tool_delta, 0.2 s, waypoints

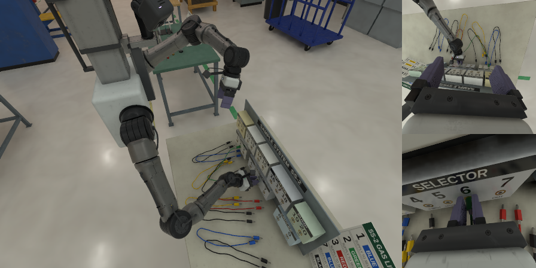R 226 948 499, 86 47 20, 23 0 -97, 15. L 62 510 641, -28 92 -29, -8 28 96, 94. Base. Camera 1033, -5 74 67, 100 6 0

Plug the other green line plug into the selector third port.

R500501499500501500507 L500500500500499499500 B499500500
